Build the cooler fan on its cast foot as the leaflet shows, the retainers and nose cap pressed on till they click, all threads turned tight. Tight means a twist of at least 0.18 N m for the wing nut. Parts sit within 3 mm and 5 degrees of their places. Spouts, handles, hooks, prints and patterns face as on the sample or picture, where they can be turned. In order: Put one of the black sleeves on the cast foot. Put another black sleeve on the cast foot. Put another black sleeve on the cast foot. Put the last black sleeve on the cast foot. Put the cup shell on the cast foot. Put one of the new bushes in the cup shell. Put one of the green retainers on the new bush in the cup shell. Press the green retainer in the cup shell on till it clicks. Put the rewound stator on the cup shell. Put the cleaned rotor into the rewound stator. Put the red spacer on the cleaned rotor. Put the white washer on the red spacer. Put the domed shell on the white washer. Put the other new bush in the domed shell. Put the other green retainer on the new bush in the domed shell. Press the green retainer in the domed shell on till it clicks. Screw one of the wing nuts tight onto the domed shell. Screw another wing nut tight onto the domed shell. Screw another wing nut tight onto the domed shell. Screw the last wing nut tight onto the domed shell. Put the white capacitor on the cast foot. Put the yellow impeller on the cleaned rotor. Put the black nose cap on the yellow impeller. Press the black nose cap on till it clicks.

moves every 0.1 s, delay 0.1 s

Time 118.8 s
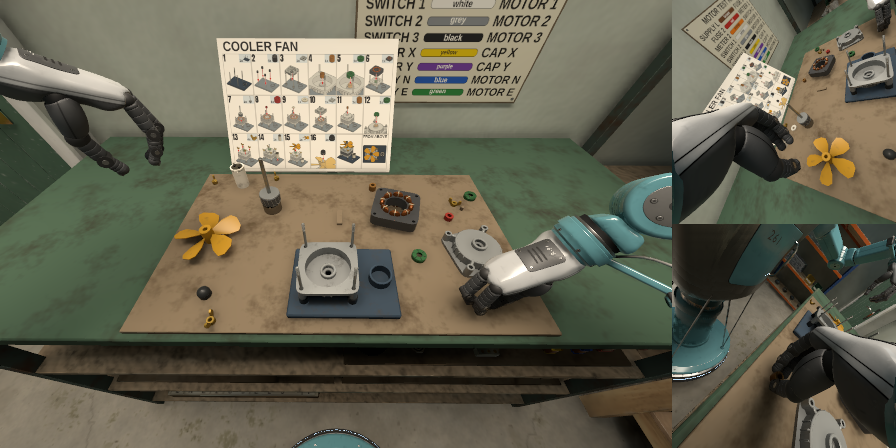C548 R555596295496600500400496492010t515533624i524557625m506558625e629537249 L426552328500600500429500430024t515473624i524434625m506433625e374552272 E500548

hold
R500492500
R500482500
R499469500
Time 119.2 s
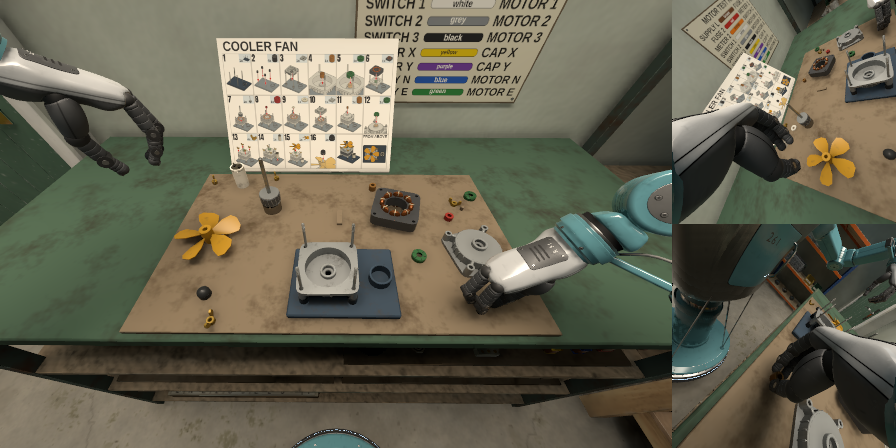C548 R555593295496600500400496492010t515533624i524556625m506558625e630537249 L426552328500600500429500430024t515473624i524434625m506433625e374552272 E500548

R497460501
R490455502
R480456504e491476517
R466465506
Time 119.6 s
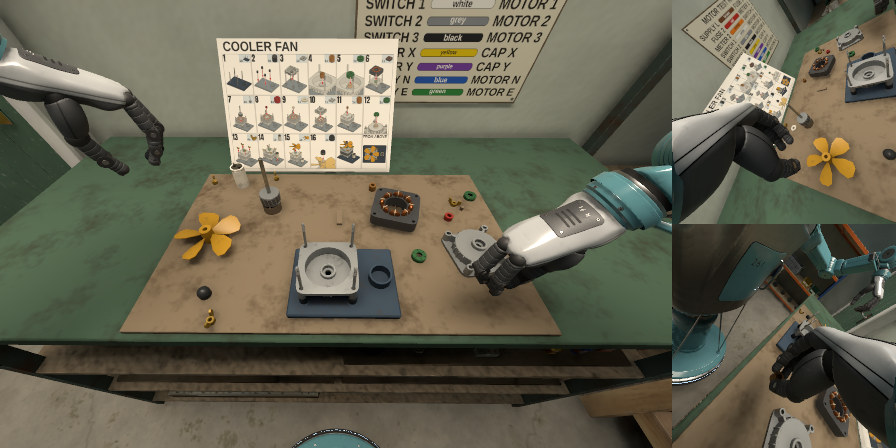C548 R551575296496600500400496492010t515533624i524556625m506558625e628531252 L426553328500600500429500430024t515473624i524434625m506433625e374552272 E500548

R456477508
R449490509
R447497510e469474541
R447499510e464475540
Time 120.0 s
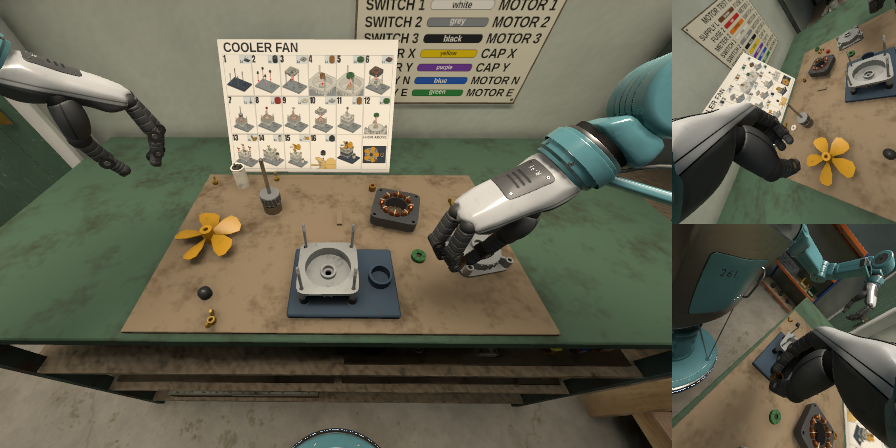C548 R531569299497600500400497492010t515533624i524556625m506558625e618519268 L426553328500600500429500430024t515473624i524434625m506433625e374552272 E500548

R447500510e461479538
R447500510500500501500e458482536
R447502510e456485533
R448506511e456490530
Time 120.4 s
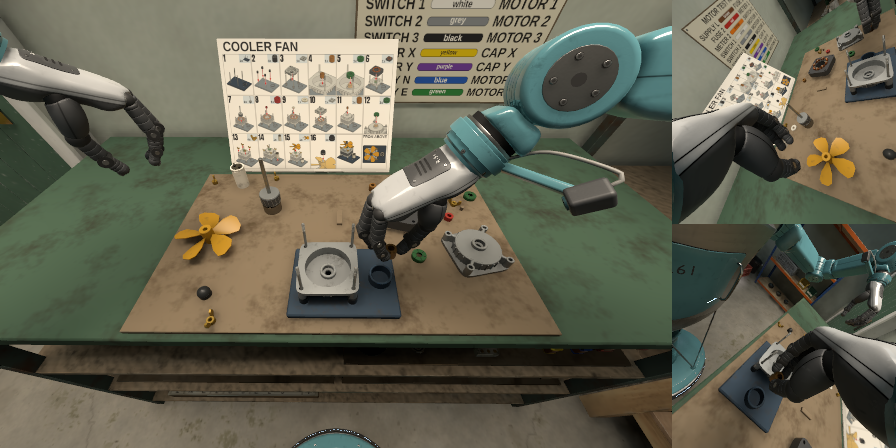C548 R509569303497600499400497492010t515533624i524556625m506558625e601511283 L426553328500600500429500430024t515473624i524434625m506433625e374552272 E500548

R452514510e456495527
R465525507e464503522
R478533504e477508516
R490530503e488511511
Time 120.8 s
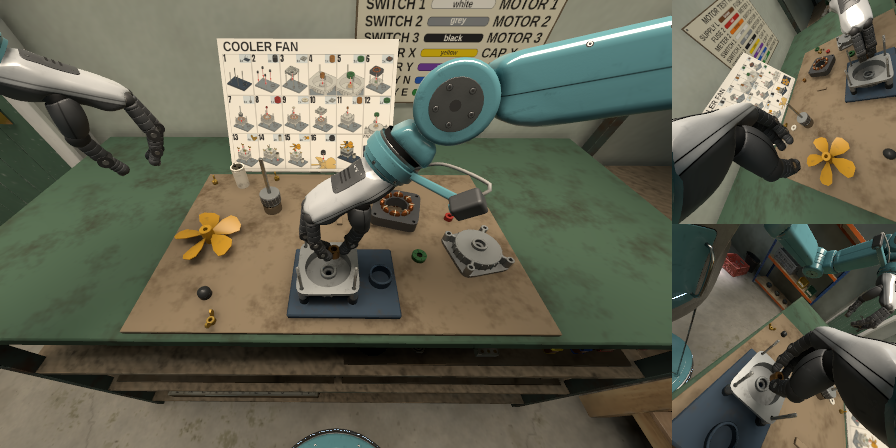C548 R494578306497600499400497492010t515533624i524556625m506558625e586511293 L426552328500600500429500430024t515473624i524434625m506433625e374552272 E500548

R497521502e495508506
R500511500e499503502
hold
hold
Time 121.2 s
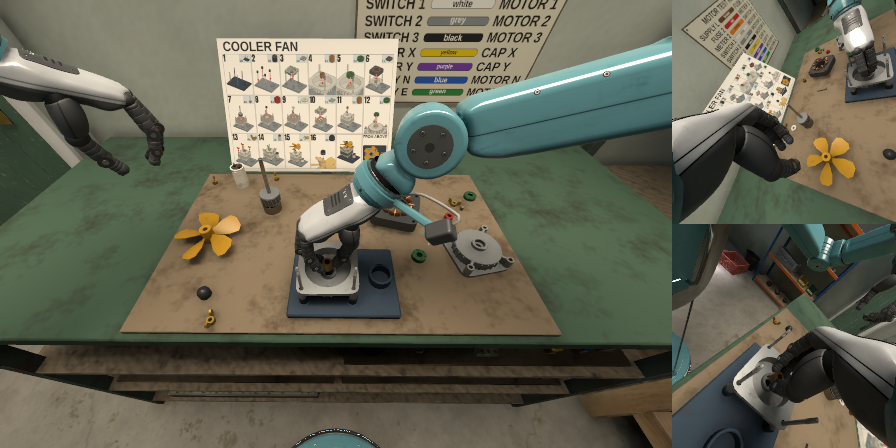C548 R493584306496600500400496492010t515533624i524556625m506558625e584513294 L426553328500600500429500430024t515473624i524434625m506433625e374552272 E500548

hold
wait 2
R501503500t502510498
R501506500
R501507500
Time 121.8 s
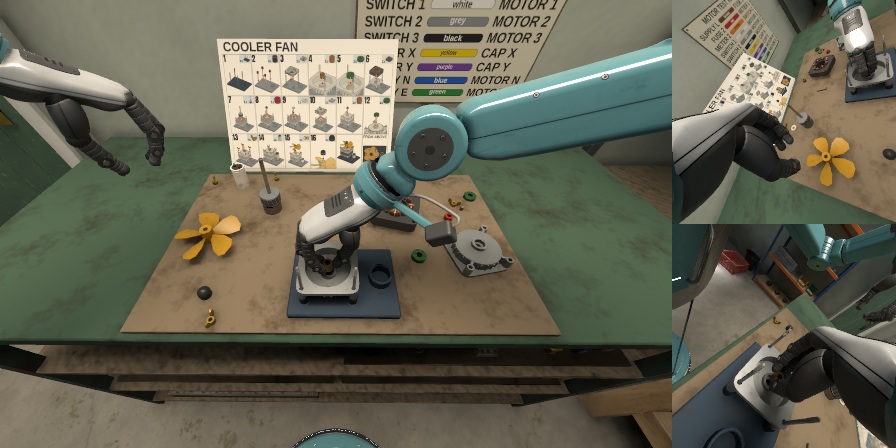C548 R493585306496600500400496492010t516533624i524556625m506558625e584514294 L426553328500600500429500430024t515473624i524434625m506433625e374552272 E500548

R500506500
R500505500
R500504500
R500503500
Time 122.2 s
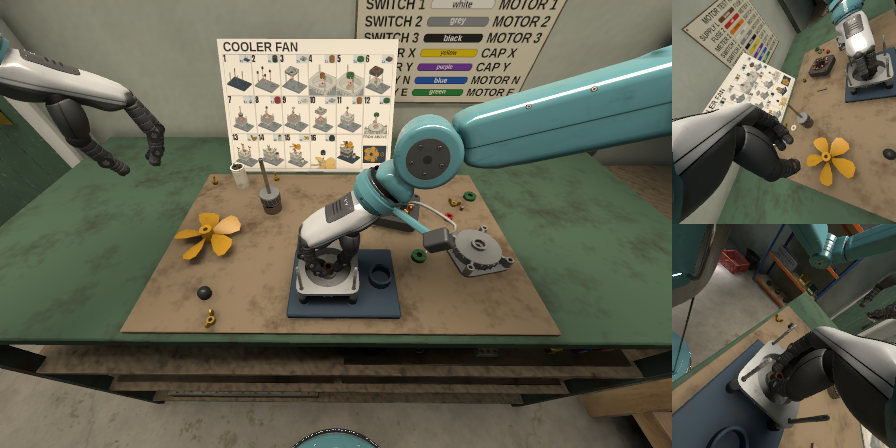C548 R493587306496600500400496492009t516533625i524557625m506557625e584515295 L426553328500600500429500430024t515473624i524434625m506433625e374552272 E500548

hold
hold
R501501500t503522492i497490496m499491496
hold
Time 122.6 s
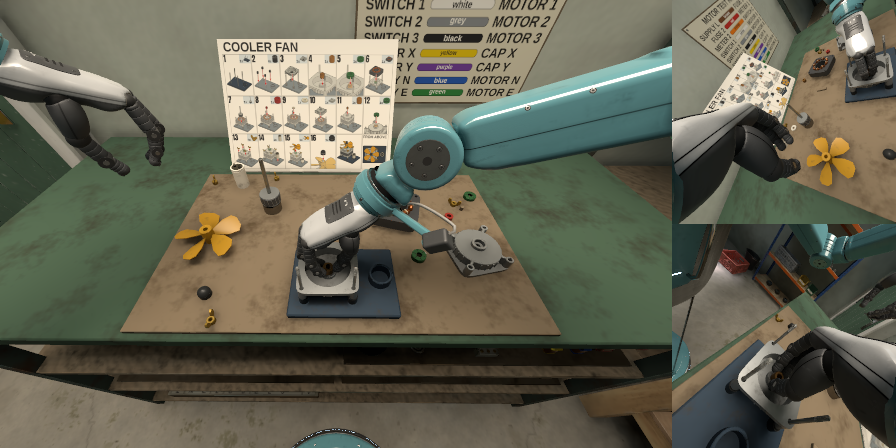C548 R493587306496600500400496492009t516533624i524557625m506557625e584515295 L426553328500600500429500430024t515473624i524434625m506433625e374552272 E500548

Rt501507498i499496499m500497499
R500500501t500498500i501500500m501500500
Rt500497500i501501500m501502500
R500501500t499497500i500502500m500502500
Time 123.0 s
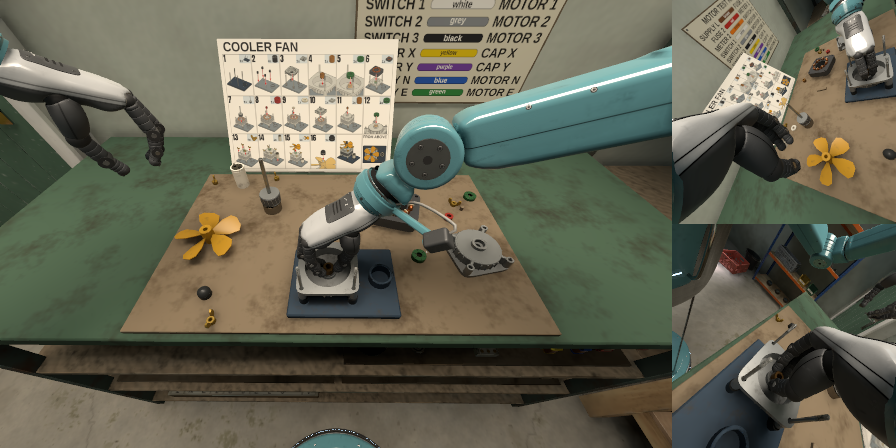C548 R493587306496600500400496492012t516531625i524558626m507558625e584515295 L426553328500600500429500430024t515473624i524434625m506433625e374552272 E500548

Rt500498500i500503500m500503500
Rt500496500i500504500m500505500
Rt500497500i500504499m500505500
Rt500499500i500502500m500505501
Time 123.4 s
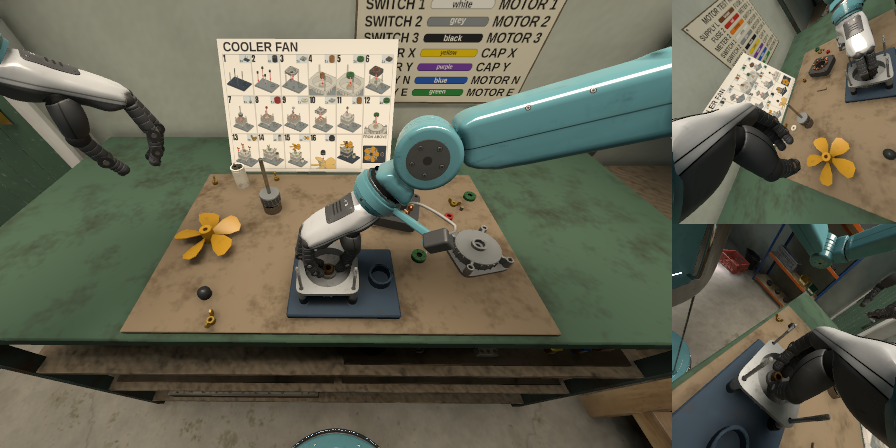C548 R493587306496600500400496492020t516527624i524562625m506562624e584515295 L426553328500600500429500430024t515473624i524434625m506433625e374552272 E500548

Ri500501500
Ri500502500
Rm500501500
hold
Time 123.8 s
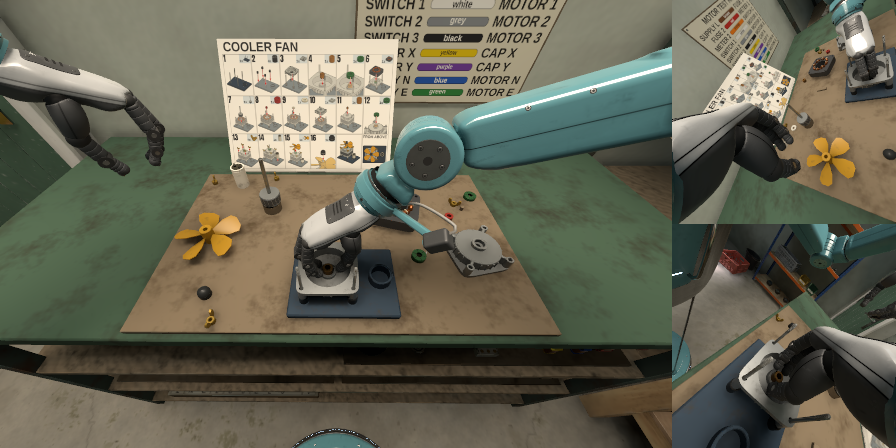C548 R493587306496600500400496492021t516528624i524564625m506564625e584515295 L426553328500600500429500430024t515473624i524434625m506433625e374552272 E500548

hold
hold
Rm500501501
hold
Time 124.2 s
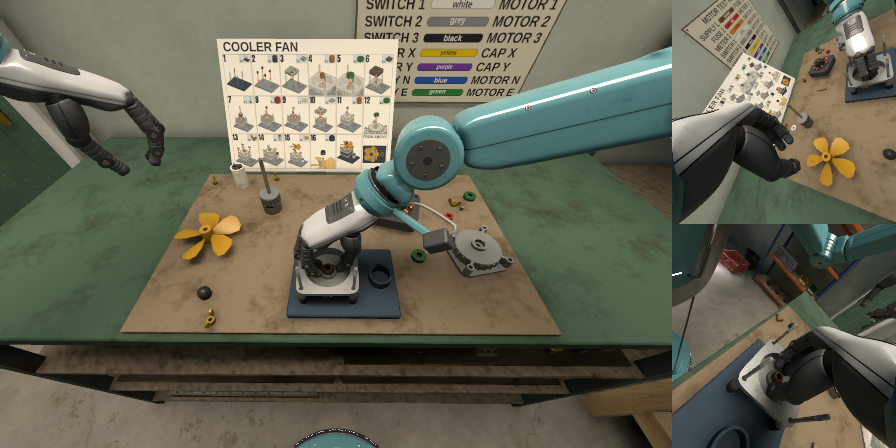C548 R493587306496600500400496492021t516528624i524564625m506564625e584515295 L426553328500600500429500430024t515473624i524434625m506433625e374552272 E500548

R500498500
R500491500
R500481500t499501500
R505468502500499500500e507490492
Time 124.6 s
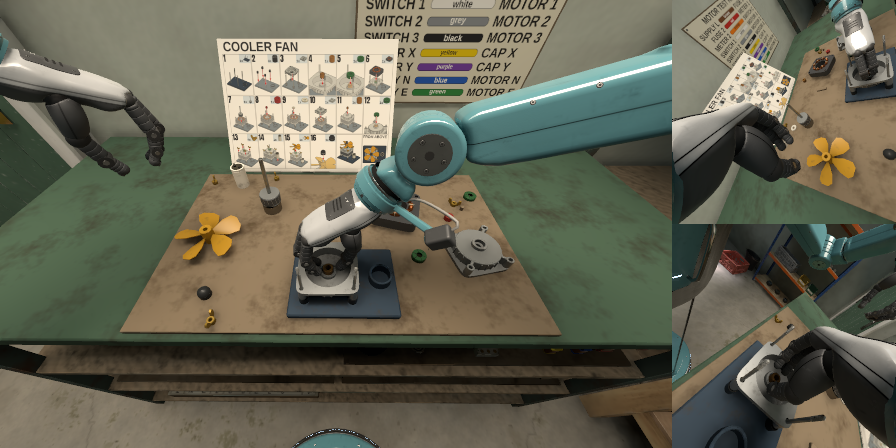C548 R493583306496600500400496492022t516528624i524564625m506564625e585514294 L426553328500600500429500430024t515473624i524434625m506433625e374552272 E500548

R512459505500498499500t499498500i500503501m500503500e513490489
R525460510500497499500t500492500i500509501m500509500e522497487
R538467515500496499500t500492500i500509500m500509500e529503485
R547479519500494499500t500494500e530510486
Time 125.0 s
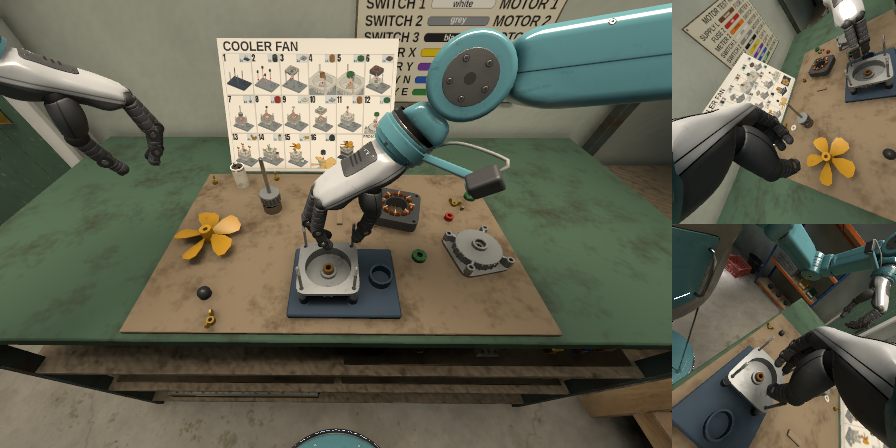C548 R503567310497600500401497488034t515522625i524571626m506572625e594512289 L426552328500600500429500430024t515473624i524434625m506433625e374552272 E500548

R551489520500493498500e527512487
R553498520500493498500e523514489
R552504520500494498500e521516490
R546519518500495498500e518519493 L500500500
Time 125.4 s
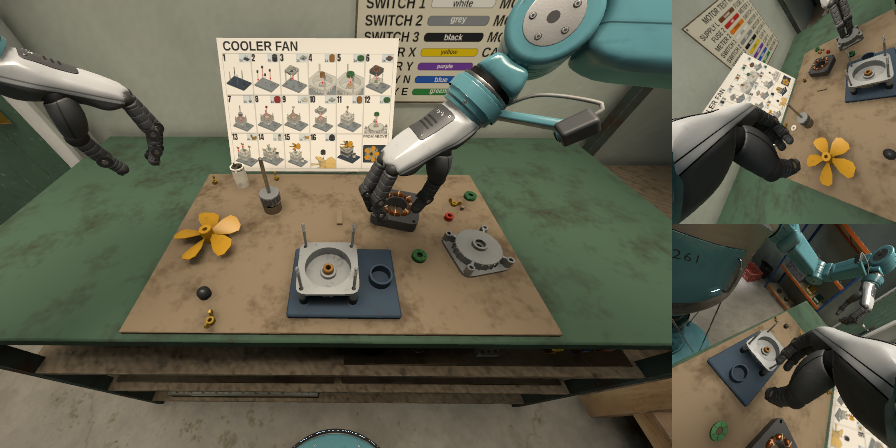C548 R524565318499600500402499479039t515520625i524574625m506574626e604517283 L426552328500600500429500430024t515473624i524434625m506433625e374552272 E500548

R537534515500496498500e512520497
R522544509500497498500e507518500
R510546504
R503536501
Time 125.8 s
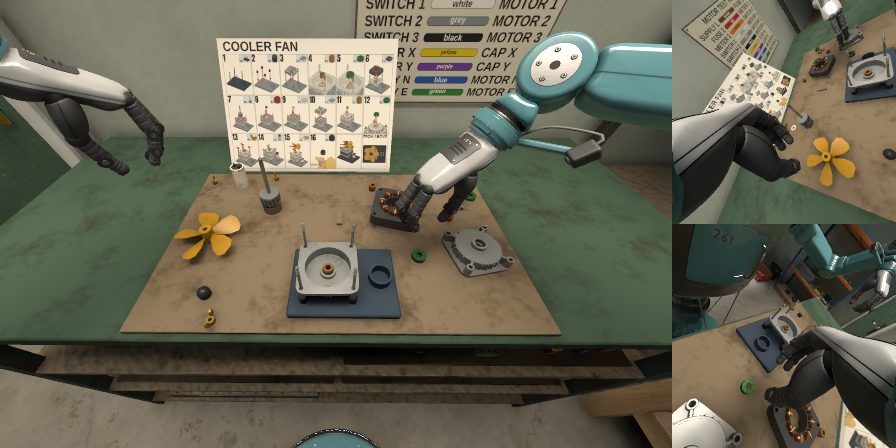C548 R535581322501600500403501475039t515520625i524574625m506574626e608526283 L426553328500600500429500430024t515473624i524434625m506433625e374552272 E500548

R500524500
R499512500
hold
hold
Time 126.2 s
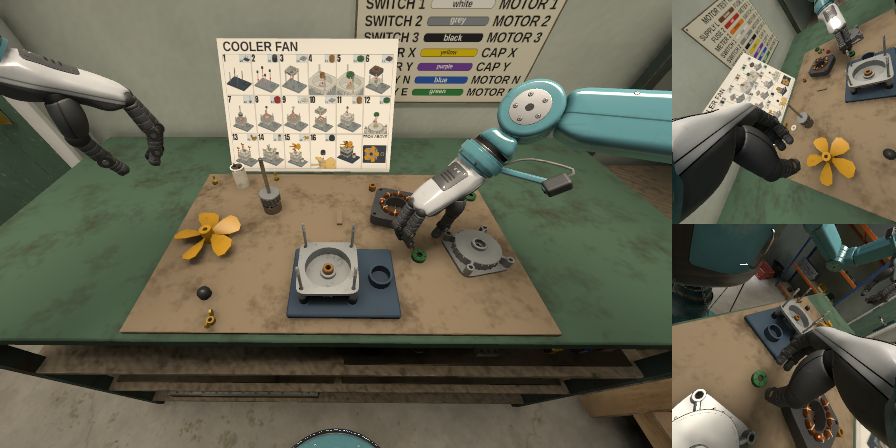C548 R535588322501600500403501475039t515520625i524574625m506574625e608529284 L426553328500600500429500430024t515473624i524434625m506433625e374552272 E500548

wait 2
R501507497
R502515494
R502520493
R501519493e503505498
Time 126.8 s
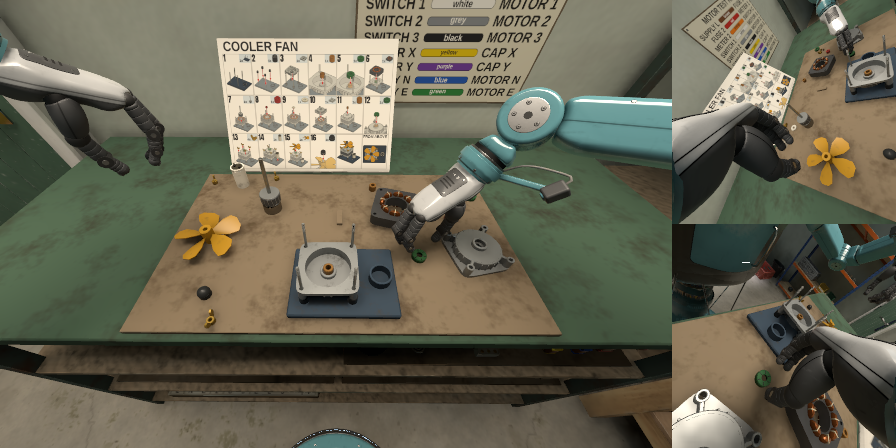C548 R536592321501600500403501475039t515520625i524574625m506574625e609531283 L426553328500600500429500430024t515473624i524434625m506433625e374552272 E500548

R500515496
R500510498
R500506500
hold
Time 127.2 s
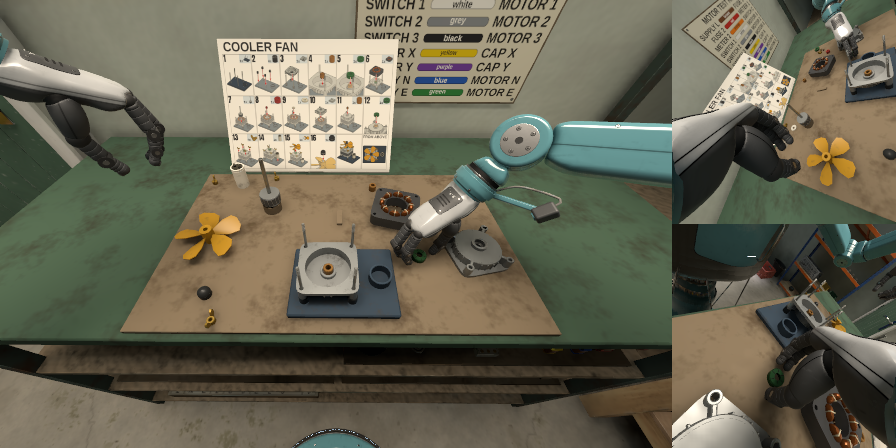C548 R536597320501600500403501475039t515520625i524574625m506574625e609533283 L426553328500600500429500430024t515473624i524434625m506433625e374552272 E500548

R501502500
hold
Ri499500500
R501501500
Rt500499500
R501500500t500505500i500496500m500495500
hold
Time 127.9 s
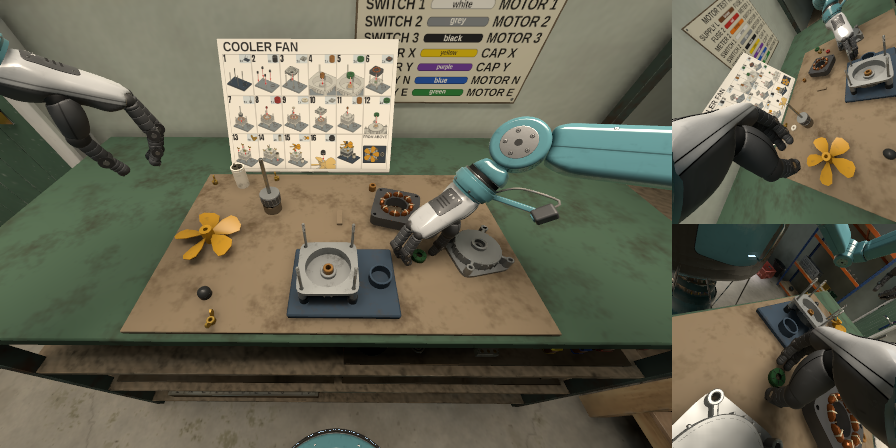C548 R536597320501600500403501475038t515521624i523573625m506573625e610533283 L426553328500600500429500430024t515473624i524434625m506433625e374552272 E500548

Rt500505500i500496500m500495500
Rt500505500i500496500m500495500
Rt500505500i500496500m500495500
Rt500505500i500496500m500495500
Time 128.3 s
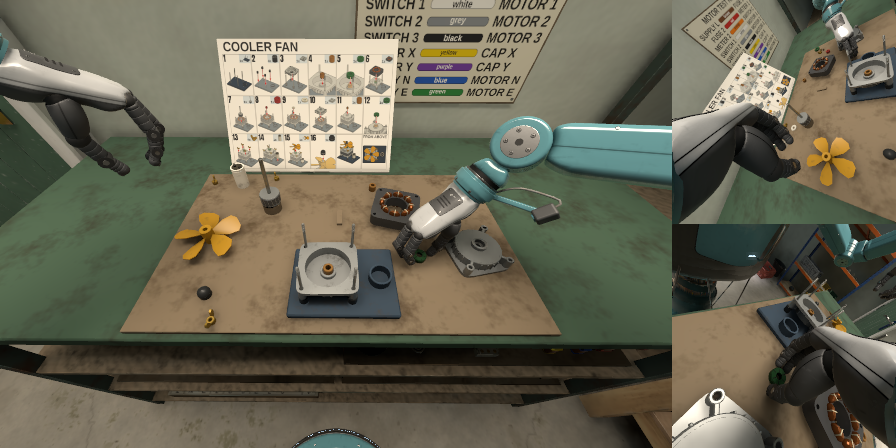C548 R536597319501600500403501475025t515527625i523568625m506566625e610533283 L426553328500600500429500430024t515473624i524434625m506433625e374552272 E500548

Rt500505500i500496500m500495500
Rt500500499i500496500m500499500
Ri500496500
Rt500503499i501500500m500498499
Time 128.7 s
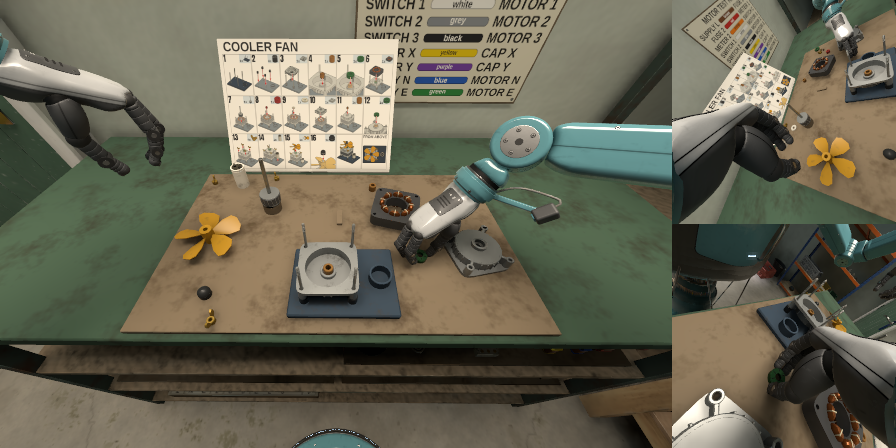C548 R536597319501600500403501475022t515527624i524563625m506564626e610533283 L426553328500600500429500430024t515473624i524434625m506433625e374552272 E500548

Rt500509499i500499500m500496499
Rt501514497i499497499m500494498
Rt501515496i499495498m500493497
Ri499494498
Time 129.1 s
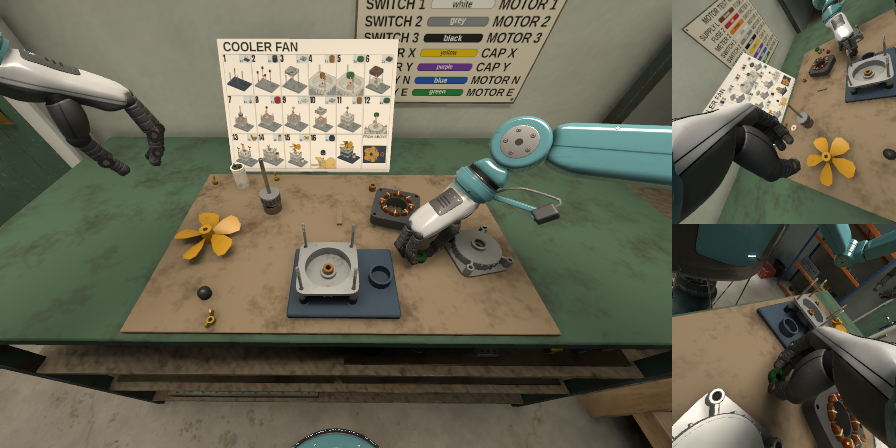C548 R536597319501600500403501475019t516530624i524564625m506564625e610533283 L426553328500600500429500430024t515473624i524434625m506433625e374552272 E500548

Rm500492497
hold
hold
R500493500
R499483500
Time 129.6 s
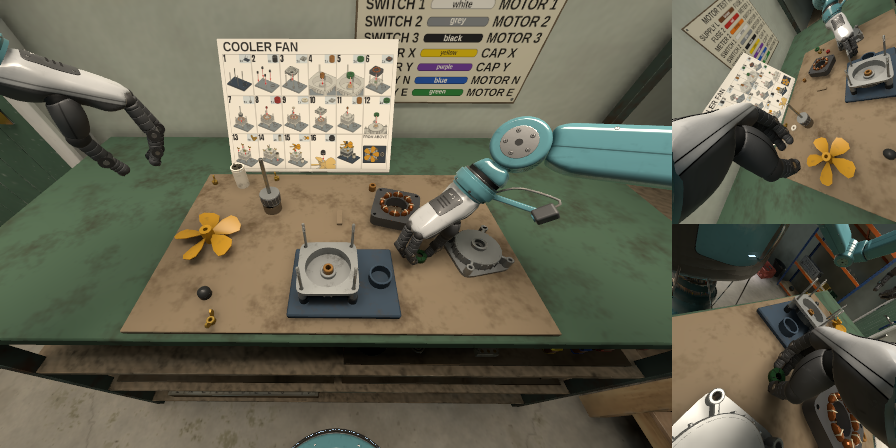C548 R536597319501600500403501475019t516530624i524564625m507564625e610532283 L426553328500600500429500430024t515473624i524434625m506433625e374552272 E500548

R496471499
R491463498e497482499
R483459495e492478502
R474459492e488478505
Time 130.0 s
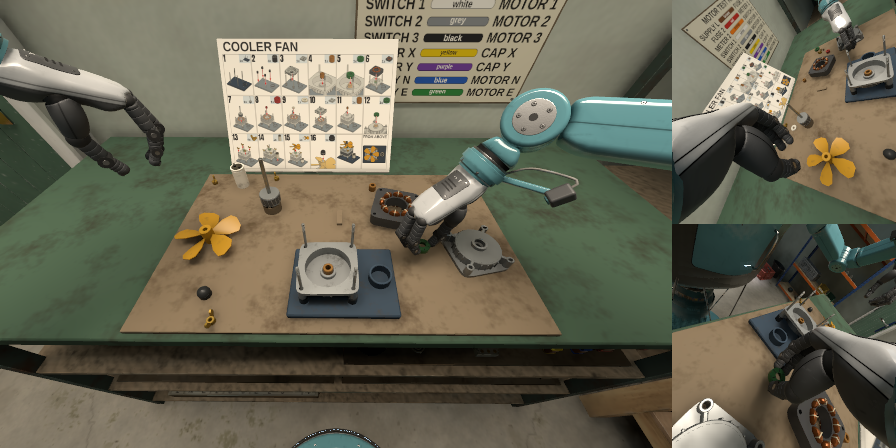C548 R533584319501600500403501475019t516530624i524564625m507564625e608525282 L426552328500600500429500430024t515473624i524434625m506433625e374552272 E500548

R465464489e483479509
R460471487e477478511
R457475487
R456478486
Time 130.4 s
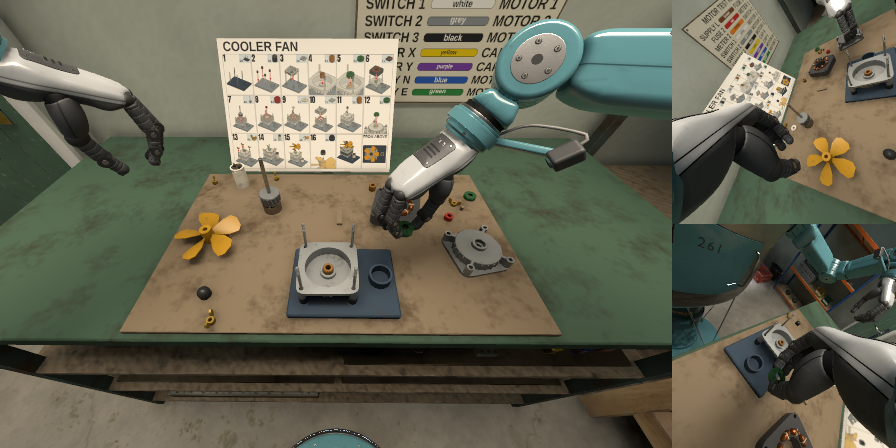C548 R519570314501600500403501475019t516530624i524564625m507564625e600516287 L426552328500600500429500430024t515473624i524434625m506433625e374552272 E500548

R454481486
R454488486e467482511
R460507488
R470527490
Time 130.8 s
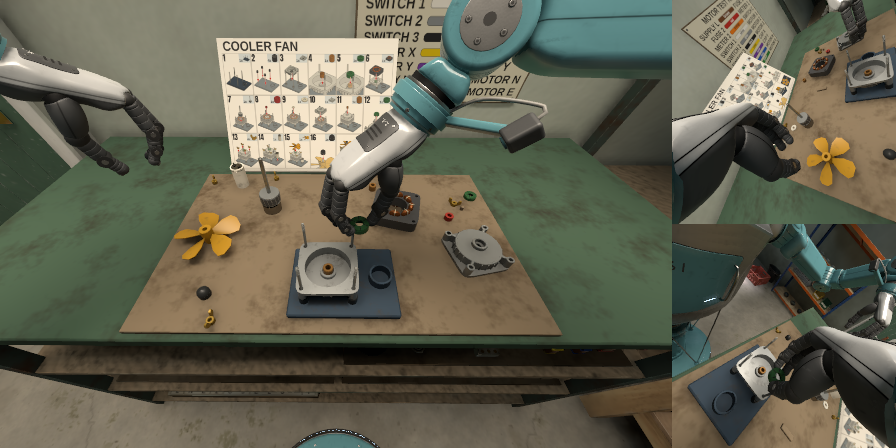C548 R500564308501600500403501475019t516530624i524564625m507564625e586510292 L426552328500600500429500430024t515473624i524434625m506433625e374552272 E500548

R483538494
R493538498
R499530499e498510505
R501520500
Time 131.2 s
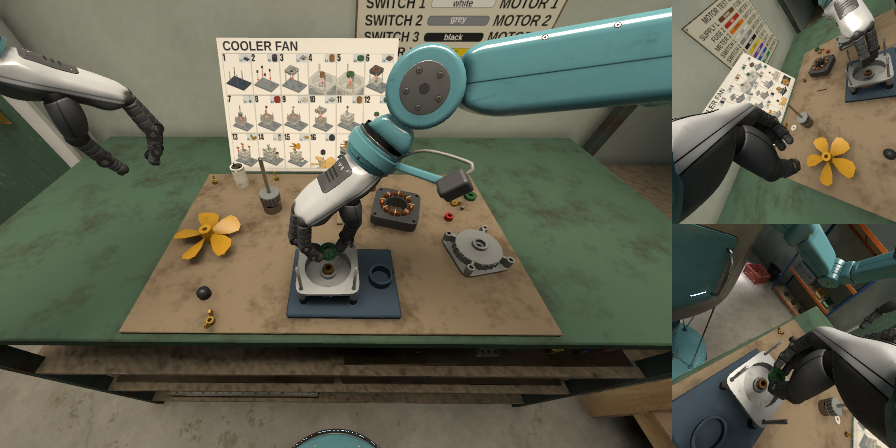C548 R494578306501600500403501475019t516530624i524564625m507564625e582515296 L426552328500600500429500430024t515473624i524434625m506433625e374551272 E500548

R501510500
R500504500
hold
hold
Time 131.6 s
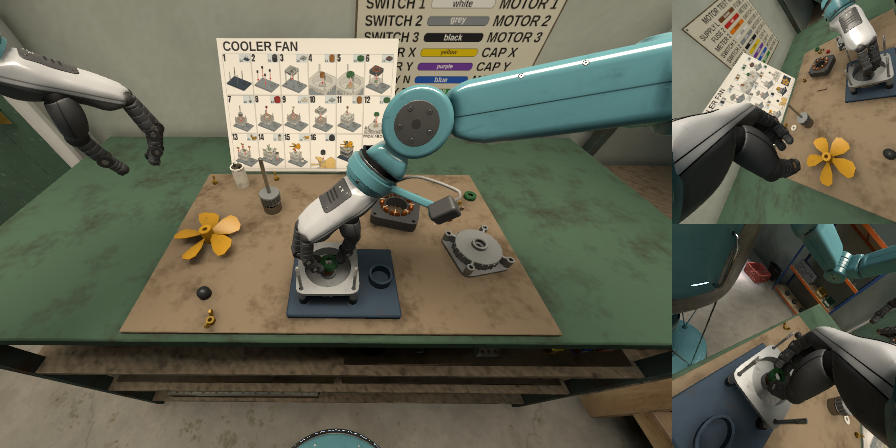C548 R494582306501600500403501475019t516530624i524564625m507564625e582516296 L426552328500600500429500430024t515473624i524434625m506433625e374552272 E500548

hold
R500502501
R499505501
R499507500
R500506500
R500506500
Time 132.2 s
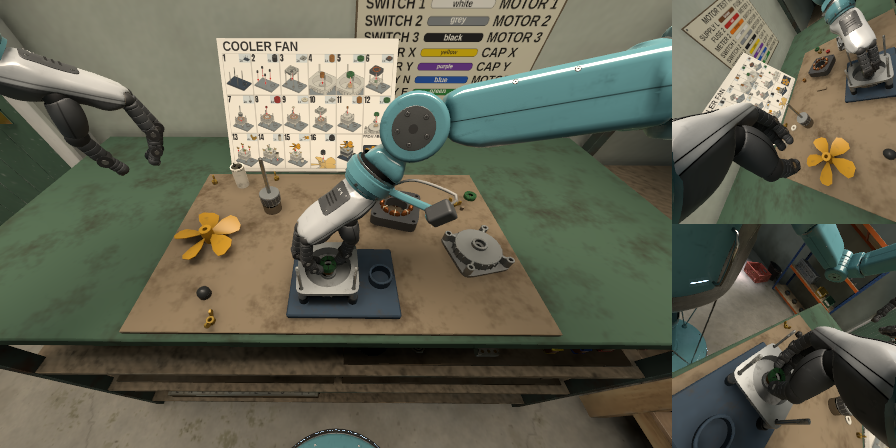C548 R493584306501600500403501475019t516530624i524564625m507564625e582517297 L426552328500600500429500430024t515473624i524434625m506433625e374552272 E500548

R500506500
hold
hold
hold
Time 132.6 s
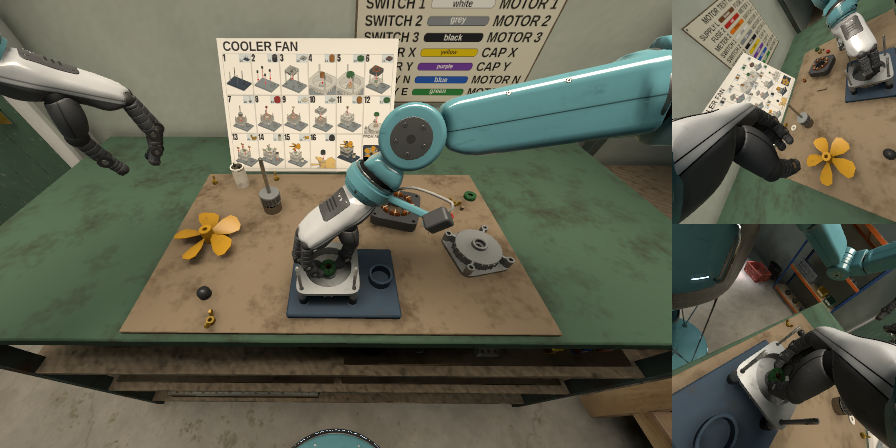C548 R493586306501600500403501475019t516530624i524564625m507564625e582518297 L426552328500600500429500430024t515473624i524434625m506433625e374552272 E500548

Rt501506499i499497499m500496499
Rt500499500i500499500m500499500
Ri500501500m500501500
Rt500499500i500502500m500502500
Rt500499500i500503500m500503500
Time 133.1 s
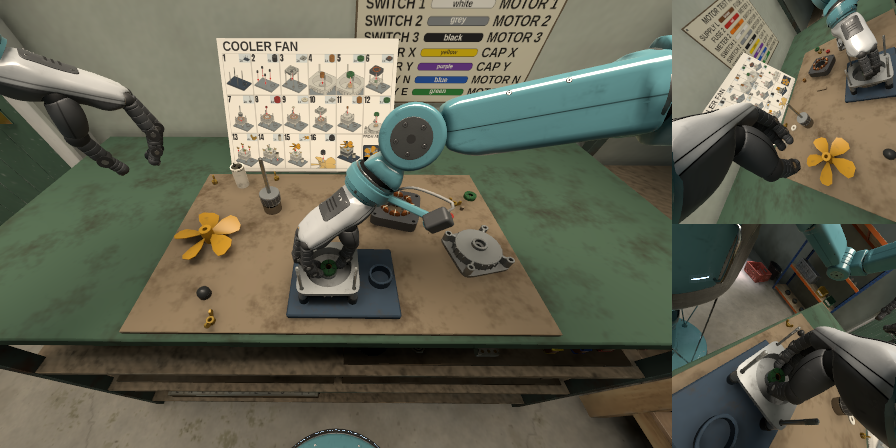C548 R493586306501600500403501475022t516528625i524564625m507565626e582518297 L426552328500600500429500430024t515473624i524434625m506433625e374552272 E500548

hold
hold
hold
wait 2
R500497500
